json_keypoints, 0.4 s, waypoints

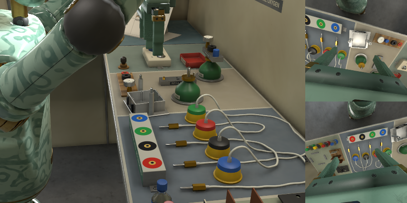R 417 -177 341, 0 0 -100, 0 100 0, 110. L 459 166 248, 0 0 -100, 0 100 0, 110. Base. Camera 265 -1013 590, 16 89 -42, 98 -17 2
{"right": {"points": [417.5, -176.5, 460.7, 417.2, -241.6, 340.8, 417.2, -111.6, 340.7]}, "left": {"points": [459.0, 165.8, 367.8, 458.7, 230.7, 247.8, 458.8, 100.7, 247.9]}, "base": [0.0, 0.0, 0.000]}

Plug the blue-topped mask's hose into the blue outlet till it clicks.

{"right": {"points": [417.5, -177.3, 460.2, 417.5, -242.3, 340.2, 417.4, -112.3, 340.2]}, "left": {"points": [458.8, 165.1, 367.8, 458.6, 230.1, 247.8, 458.8, 100.1, 247.8]}, "base": [-23.0, -67.3, 0.226]}
